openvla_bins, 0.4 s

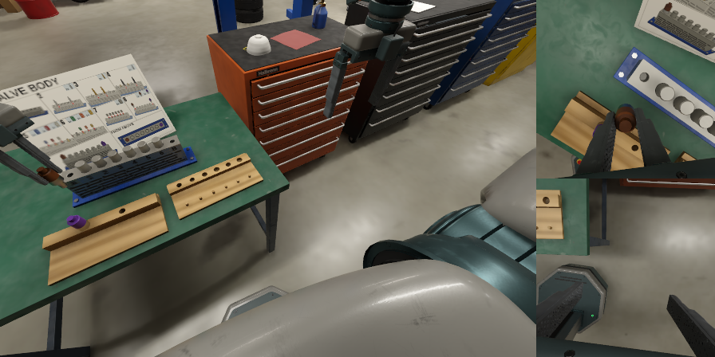R 211 -184 503, 0 60 80, 92 -31 23, 128. L -571 -11 520, 1 60 80, 30 -76 57, 29. Base. Camera 582, 0 -60 -80

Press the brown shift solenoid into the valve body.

128 128 128 128 128 128 255 111 102 151 128 128 128 37 128 128 128
